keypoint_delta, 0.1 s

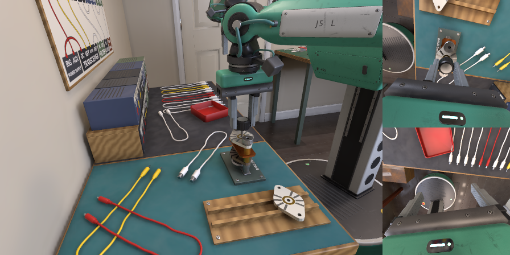R 153 140 872, 0 100 0, -43 0 90, 110. L 103 230 462, 1 100 0, -99 1 -15, 33. Base. Camera 359, -3 46 89, 100 7 0

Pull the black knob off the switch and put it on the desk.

R500500500 L500485499509500502490501499 B500500500
